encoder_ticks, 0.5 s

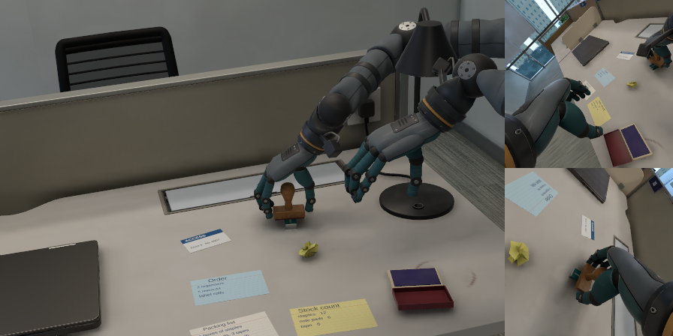R joints 89 35 -105 73 -120 58 -118, 596 -213 32, -6 -7 -100, 98 -21 -5, 64, tips 15 8 125, 21 87 126, 4 87 125, -12 82 122, -28 84 109. L joints 90 40 -75 105 61 -76 54, 518 75 197, 8 -8 -99, -97 21 -10, 75, tips 15 -2 125, 21 -92 126, 4 -93 125, -12 -93 122, -28 -94 107. Torso joints 622. Camera 926 1029 726, -19 -89 -42, -97 24 -7
3058,2451,849,2879,684,2705,703,64,15,8,125,21,87,126,4,87,125,-12,82,122,-28,84,109,3071,2502,1195,3247,2748,1185,2666,75,15,-2,125,21,-92,126,4,-93,125,-12,-93,122,-28,-94,107,622

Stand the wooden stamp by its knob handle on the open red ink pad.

3141,2499,881,2911,757,2764,615,84,15,-3,125,21,96,125,4,96,125,-12,97,122,-28,97,106,2949,2405,1135,3161,2587,1408,2572,74,15,-3,125,21,-91,125,4,-92,125,-12,-92,122,-27,-93,108,624
